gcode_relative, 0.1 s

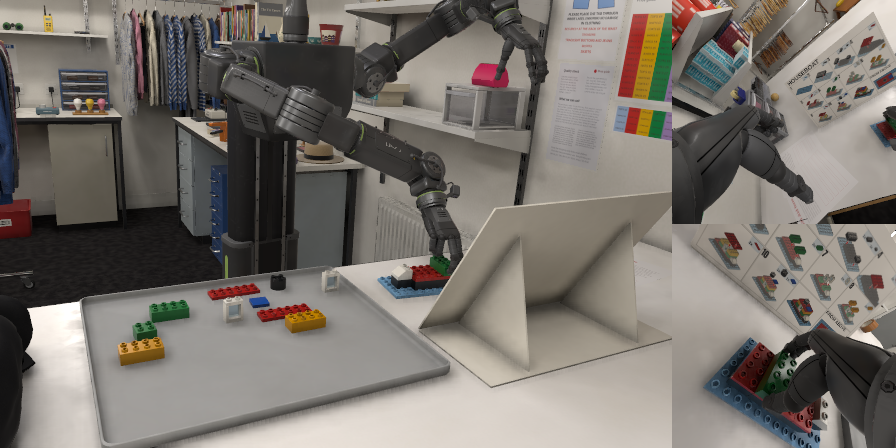R 555 64 48, 1 0 -100, 96 -29 1, 57, tips 12 6 104, 20 75 105, 5 75 105, -9 36 47, -18 35 43. L 496 299 425, 0 0 -100, -100 0 0, 81, tips 13 10 103, 18 -89 104, 3 -89 105, -11 -90 102, -24 -88 86. Base. Camera 1326 -808 471, -76 58 -29, 59 81 5

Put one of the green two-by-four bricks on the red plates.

T1 G91 G1 X0.0 Y0.0 Z0.0 A0.0 B0.0 C0.0 S42.2
